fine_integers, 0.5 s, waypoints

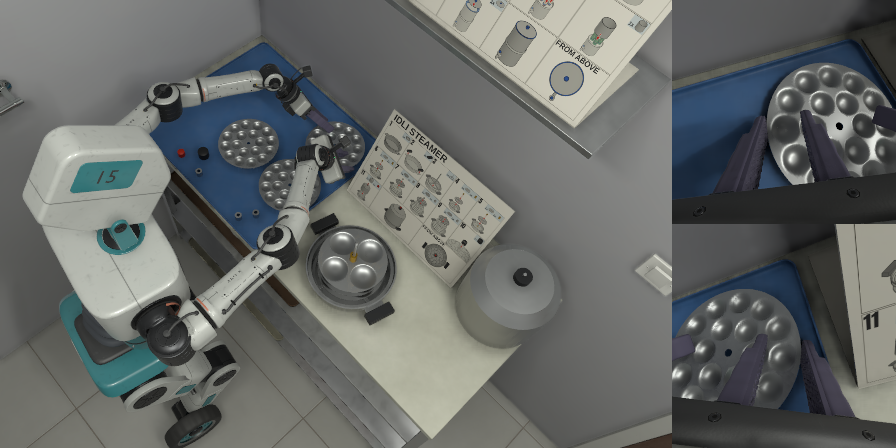R 736 54 870, 62 14 -77, -20 -92 -33, 39. L 763 203 870, 51 -37 -77, -18 -93 33, 39. Base. Camera 55 -707 2394, 31 35 -88, 82 -57 6
73574,5435,87027,-27072,4346,-9114,3873,76324,20283,86994,26504,-1202,7904,3867,0,0,0

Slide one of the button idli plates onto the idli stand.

72927,5548,96674,-26905,3939,-8947,3791,75459,18748,96649,26366,-1000,7918,3784,22,-1,1
